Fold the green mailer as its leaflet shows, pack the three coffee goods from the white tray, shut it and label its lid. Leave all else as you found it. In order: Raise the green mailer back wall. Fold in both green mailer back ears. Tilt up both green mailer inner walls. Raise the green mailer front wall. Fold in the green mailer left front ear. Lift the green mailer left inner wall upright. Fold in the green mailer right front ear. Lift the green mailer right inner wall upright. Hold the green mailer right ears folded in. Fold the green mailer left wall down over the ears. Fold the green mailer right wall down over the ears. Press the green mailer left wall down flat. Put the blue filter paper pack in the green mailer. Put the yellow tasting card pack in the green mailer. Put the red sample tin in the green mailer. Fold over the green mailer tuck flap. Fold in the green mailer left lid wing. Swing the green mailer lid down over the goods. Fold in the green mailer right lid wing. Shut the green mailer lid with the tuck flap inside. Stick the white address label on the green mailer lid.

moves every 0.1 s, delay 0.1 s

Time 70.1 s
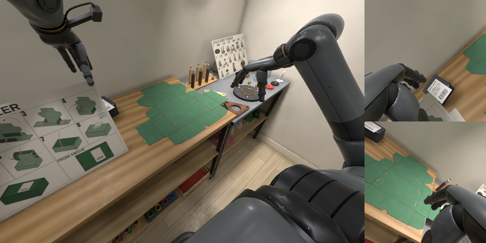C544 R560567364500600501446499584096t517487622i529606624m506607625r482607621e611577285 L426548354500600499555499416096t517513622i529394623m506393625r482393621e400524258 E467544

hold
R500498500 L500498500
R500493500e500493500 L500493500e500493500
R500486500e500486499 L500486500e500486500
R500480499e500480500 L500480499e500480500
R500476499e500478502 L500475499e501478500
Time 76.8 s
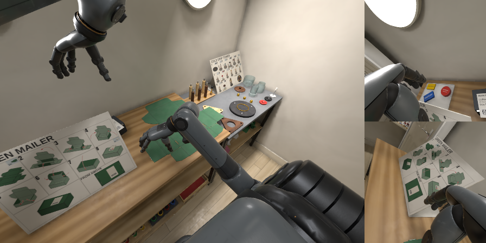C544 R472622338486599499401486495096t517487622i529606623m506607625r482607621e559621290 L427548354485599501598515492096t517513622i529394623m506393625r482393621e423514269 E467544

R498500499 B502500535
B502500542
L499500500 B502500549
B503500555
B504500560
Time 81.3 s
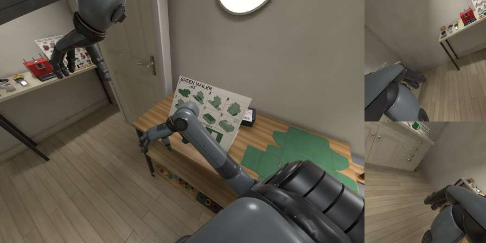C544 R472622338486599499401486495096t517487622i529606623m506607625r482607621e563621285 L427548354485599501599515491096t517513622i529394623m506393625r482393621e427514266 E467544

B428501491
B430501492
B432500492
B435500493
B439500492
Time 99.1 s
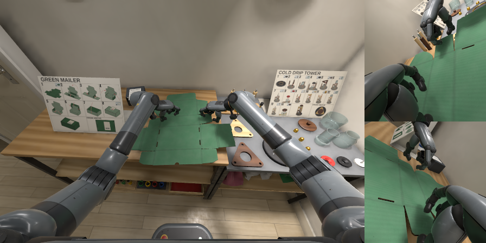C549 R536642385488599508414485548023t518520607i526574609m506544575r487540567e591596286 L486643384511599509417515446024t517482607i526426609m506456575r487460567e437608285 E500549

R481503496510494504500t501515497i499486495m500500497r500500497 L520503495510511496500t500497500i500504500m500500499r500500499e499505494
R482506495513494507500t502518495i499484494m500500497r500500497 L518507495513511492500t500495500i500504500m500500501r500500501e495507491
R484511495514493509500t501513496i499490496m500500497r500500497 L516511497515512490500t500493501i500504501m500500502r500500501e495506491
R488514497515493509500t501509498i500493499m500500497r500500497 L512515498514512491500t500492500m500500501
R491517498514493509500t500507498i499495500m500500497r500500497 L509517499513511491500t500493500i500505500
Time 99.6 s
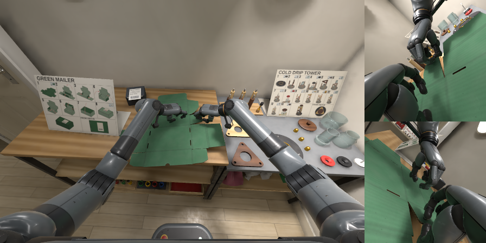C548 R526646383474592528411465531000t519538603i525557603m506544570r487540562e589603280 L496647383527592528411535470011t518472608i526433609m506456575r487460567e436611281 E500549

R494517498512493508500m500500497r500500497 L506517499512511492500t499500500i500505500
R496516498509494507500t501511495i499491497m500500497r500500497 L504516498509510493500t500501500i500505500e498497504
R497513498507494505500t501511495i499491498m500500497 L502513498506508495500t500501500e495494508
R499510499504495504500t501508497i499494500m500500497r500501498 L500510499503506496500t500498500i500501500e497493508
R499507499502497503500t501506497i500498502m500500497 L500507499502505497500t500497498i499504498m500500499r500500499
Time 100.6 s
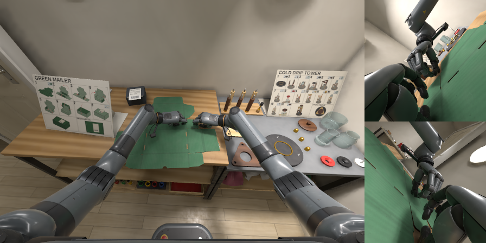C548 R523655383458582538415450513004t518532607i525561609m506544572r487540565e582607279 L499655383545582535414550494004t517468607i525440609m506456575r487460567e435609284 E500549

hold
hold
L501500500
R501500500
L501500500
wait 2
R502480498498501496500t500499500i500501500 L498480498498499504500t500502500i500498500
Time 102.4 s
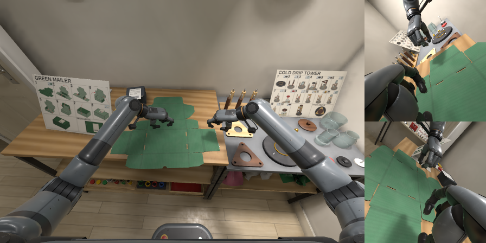C548 R547638362485598510407483533020t517521608i526571609m506544575r487540567e607596268 L474639364516598508405517475020t517479608i526428609m506456575r487460567e413607275 E500549

R550523494 L450524498497500501500
R552525497 L449525501
R548523498 L452523502
R529515498 L470515501
R510505499 L489506500
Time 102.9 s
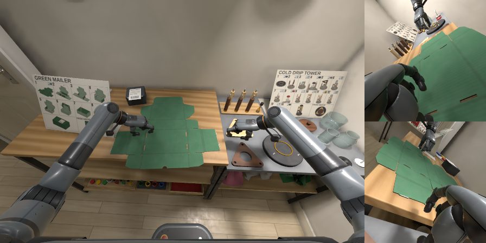C548 R575651357487599505407486535026t517517608i527576609m506544575r487540567e611594262 L445652361514599504405514473027t517483608i527424609m506456575r487460567e405605269 E500549

L499500500
hold
hold
hold
R479500503500498500500 L479500496500499500500
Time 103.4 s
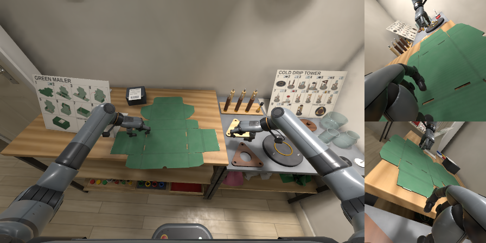C548 R576652357487599505407486535026t517517608i527576609m506544575r487540567e611594262 L445653361514599504405514473027t517483608i527424609m506456575r487460567e405605269 E500549

R459500505500497500500 L459500492500497500500
R449499506500497500500 L449501491500496500500
R449499506500497500500 L449501491500497500500
R451500506500497500500 L451500491500497500500
R456500506500497500500 L455500491500497500500
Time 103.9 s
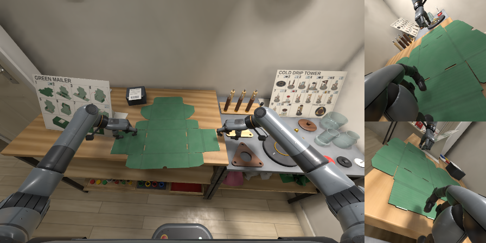C548 R554652360487599504405486530026t517517608i527576609m506544575r487540567e604598269 L423653357513599505406514468027t517483608i527424609m506456575r487460567e398602263 E500549

R472500503 L472499495
L490500498
hold
hold
hold
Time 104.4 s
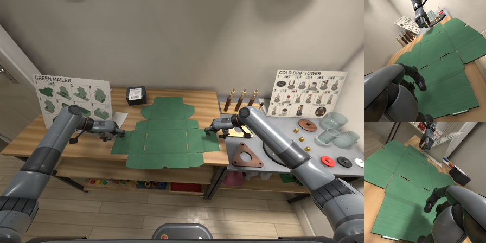C548 R544652361487599504405486528026t517517608i527576609m506544575r487540567e601600271 L413653355514599505407514466027t517483608i527424609m506456575r487460567e396600262 E500549

hold
R479496512500504500500 L518497514500488500500
R461493523500509500500 L536493527500477500500
R458494528499511500500 L540493532500475500500
R464497528500511500500 L533495532500477500500
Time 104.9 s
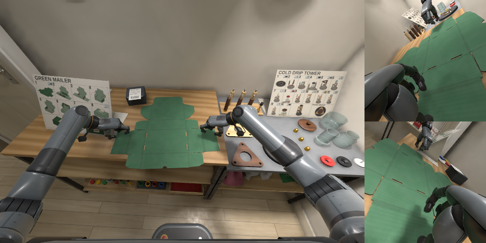C548 R534650368487599505408486535026t517517608i527576609m506544575r487540567e594601278 L422651363512599507416514448027t517483608i527424609m506456575r487460567e400604262 E500549

R473499528500510500500 L525498531500481500500
R482502527500509500500 L517502529501486499500
R488505527500509500500 L510504528501489500500
R492506526501509500500 L507505525501491500500
R495504516 L504503516501494500500
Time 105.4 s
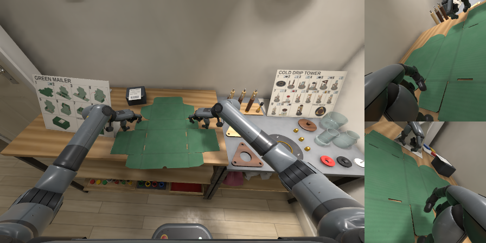C548 R523650383488599506415486551026t517517608i527576609m506544575r487540567e583600287 L432652379509599510434513426027t517483608i527424609m506456575r487460567e407606271 E500549

R498501505501502499500
hold
hold
R500510500 L501511500
R498520500 L502520501
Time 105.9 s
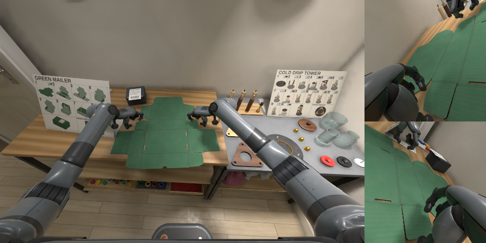C548 R522651386489599508417486554026t517517608i527576609m506544575r487540567e581600288 L432652382509599511437514424027t517483608i527424609m506456575r487460567e409606272 E500549

R497519500 L502519500
R498512500 L502511500
R497505499 L504505499
R495505498 L505503500
R494505500 L506503501t501500500
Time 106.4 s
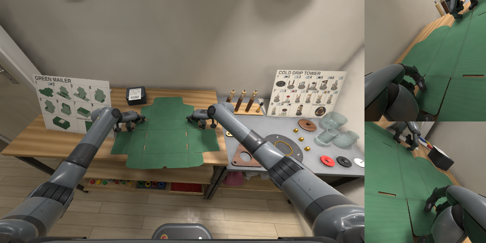C548 R521657386489599508417486554026t517517607i527576609m506544575r487540567e579601289 L433659382509599511437514424027t516483608i527424609m506456575r487460567e410607272 E500549

R493505500t501499501 L506503501
Lt502500500
R495505499t502500501 L504503501
Lt504499500
hold
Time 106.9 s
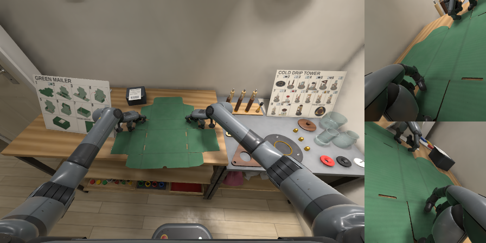C548 R519657386490599508417487554028t515515608i527576609m506544575r487540567e578601289 L434659382508599511436514424028t515484608i527424609m506456575r487460567e411607273 E500549

Rt504501501 Lt505499500
R496503499t504502500 L504501500
R496500499 L504498500t505498500
R496497499t505502500 L504495500500500499500t505498499
R495493499t505503500 L505492500t505498499
R494489499 L506490500
R494489499t504504499 L506489500t505497499
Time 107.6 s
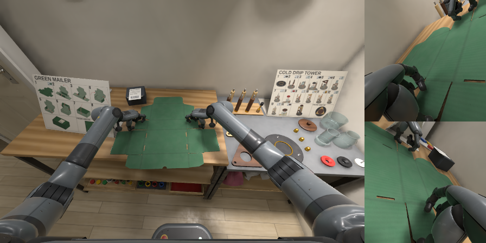C548 R519655385489599508417487554029t517514609i527576609m506544575r487540567e579601288 L435656382508599511436514424028t517485608i527424609m506456575r487460567e410607272 E500549

R494493499t504504498 L506493500
Rt504505498 Lt505497498
R495499500t504505498
Rt504505498
L505500500
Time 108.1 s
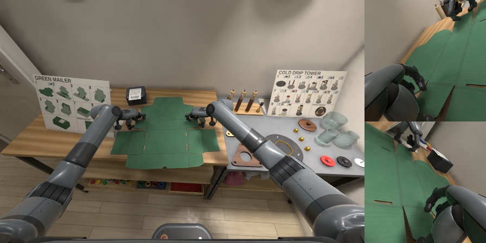C548 R519653386489599508417487554027t517516608i527576609m506544575r487540567e580601289 L435654382508599511436514424027t517483607i527424609m506456575r487460567e409606272 E500549

hold
hold
R496500499 L508502501
R509500498500502501500 L520501503500501499500
R524500497500503501500 L535501504500502499500t504498500
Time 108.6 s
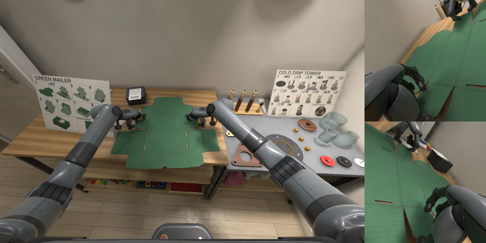C548 R520653385489599508417487554026t518517607i527576609m506544575r487540567e580601289 L436654382508599511436514424026t517483607i527424609m506456575r487460567e410606272 E500549

R532501497499503501500t503503499e520498490 L544501505500502499500
R534501496499503501500 L546501505500502499500
R533501496500503501500 L544501505500502500500
R532500496500503501500 L543501505500502499500
R532500496500503500500 L543501505500502499500
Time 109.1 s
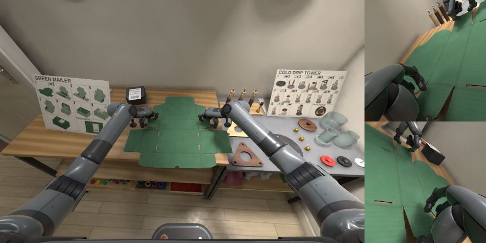C548 R541653383489599508420486559026t518517607i527576609m506544575r487540567e592600282 L457654385509599510432514428027t517484608i527424609m506456575r487460567e418608278 E500549

R530500497500503500500t502502500 L542501504500502499500t505498499
R518501498 L529500502
hold
L506501499500500499500
hold
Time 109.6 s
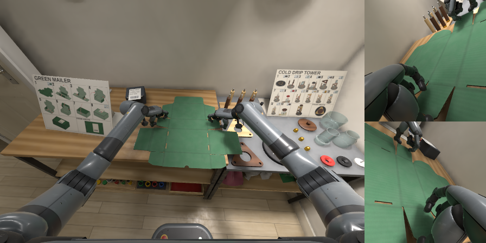C548 R551653383490599509422486561027t517516608i527576609m506544575r487540567e596599279 L467654386509599510430514430027t517483607i527424609m506456575r487460567e423608281 E500549

R494499500 L506500500t505498500
R492494500 L508494500
R489488500 L511488499
R485485501 L514485499
R483485501t504503499 L517485499
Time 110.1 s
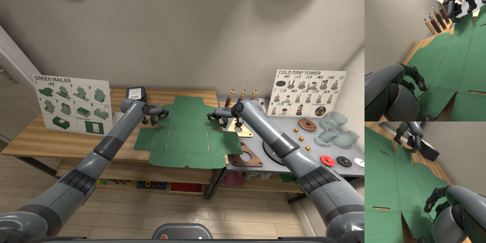C548 R548648383490599509422486561027t517516608i527576609m506544575r487540567e596598280 L469649386509599510430514430027t518484608i527424609m506456575r487460567e423607281 E500549

R479486501 L520486498
R476489501t502502500i500499500 L523489498t502498500i500501500r500500499
R474493500500497501500 L525493498500504500500t501499501
R474496500500495500500t500500501i500497500 L525495497501508500500t499500501i500503500
R476495500503493500500t499502500i500497499 L524496495503511499500t498498500i500502499m500500499e509499503
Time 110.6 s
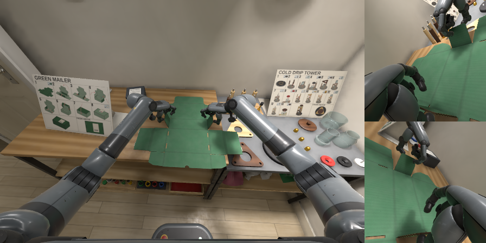C548 R538642383489599508420486558025t519518607i527575609m506544575r487540567e594598281 L479643385510599510427514433025t520482608i527425609m506456575r487460566e425607283 E500549

R478498497506492501500t499509499i499492497m500500498r500500498 L524499493506513498500t499491498i500508497m500500497r500500498
R480503497511492504500t500516496i499486494m500500497r500500497 L522503494511514496500t500484496i499514495r500500497
R482507498515492508500t501517495i499486494m500500497r500500497 L520507496515515493500t501483495i499514494m500500497r500500497
R485512499515491509500t501511497i499492497m500500497r500500497 L516512498515515491500t501487496i499510496m500500497r500500497
R488515500515491508500t501505500i500496501m500500497r500500497 L512515498514514491500t500497500i500501501m500500497r500500497
